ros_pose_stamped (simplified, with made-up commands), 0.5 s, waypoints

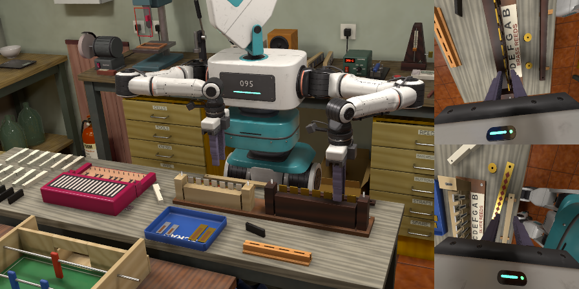R 284 -62 95, -1 -1 -100, -100 0 1, 37. L 422 386 108, 1 1 -100, -100 0 -1, 24. Base. Camera 1779 690 906, -81 -41 -41, -42 91 -8
right_pose: {position: {x: 0.2838, y: -0.0624, z: 0.0947}, orientation: {x: 0.707, y: -0.708, z: 0.001, w: 0.005}}
right_gripper: {position: 0.0374}
left_pose: {position: {x: 0.4221, y: 0.3855, z: 0.1080}, orientation: {x: -0.707, y: 0.707, z: -0.001, w: 0.005}}
left_gripper: {position: 0.0237}
base: {forward: 0.0000, left: 0.0000, turn_left: 0.000}

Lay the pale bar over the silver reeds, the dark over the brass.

right_pose: {position: {x: 0.2738, y: -0.0005, z: 0.0660}, orientation: {x: 0.709, y: -0.705, z: 0.000, w: -0.001}}
left_pose: {position: {x: 0.4219, y: 0.3866, z: 0.1125}, orientation: {x: -0.708, y: 0.707, z: -0.002, w: 0.004}}
base: {forward: -0.0002, left: 0.0001, turn_left: 0.000}
